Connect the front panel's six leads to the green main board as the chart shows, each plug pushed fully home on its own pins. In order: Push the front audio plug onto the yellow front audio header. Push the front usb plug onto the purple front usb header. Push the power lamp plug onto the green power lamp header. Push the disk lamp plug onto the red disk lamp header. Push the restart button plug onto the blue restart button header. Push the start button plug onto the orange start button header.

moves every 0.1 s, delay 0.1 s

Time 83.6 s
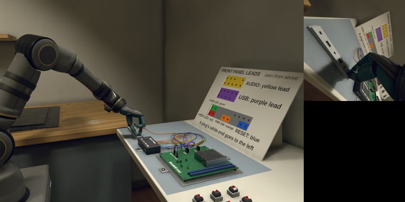C512 R485576467519592466597489524000t512533605i514547606m506536562e422498411

R501500499t501507497i502490497m500500498
Rt501510496i502486495m500500497
Rt501511496
Rm500500497
hold
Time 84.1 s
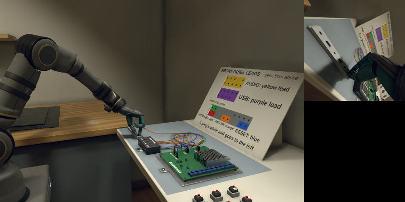C512 R485576467519592466596489524000t512532605i514545606m506537558e422498411

Rm500500497
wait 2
R500496499m500500498
R500491499
R501484499
R502479497m500501498
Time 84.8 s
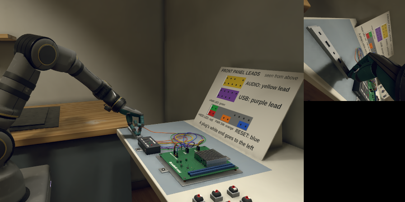C512 R485574467519592466596489524000t513533604i514544605m506537555e421497410

R508475488
R514472478
R523480464
R530489455
R535496449
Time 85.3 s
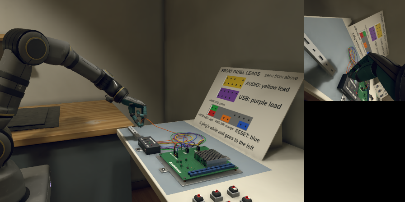C512 R489565460519592467596489524000t513533604i514544605m506538553e418494404

R536498447
R536498446
R535498447
R534498450500501500500
R531500454
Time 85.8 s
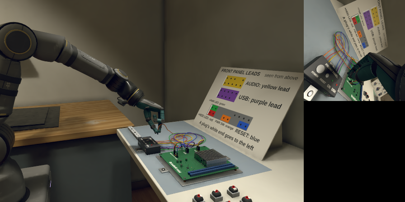C512 R505563436519592466597489524000t513533604i514544605m506538553e415491397

R525505463
R518510472
R512514482
R508515490
R504512495
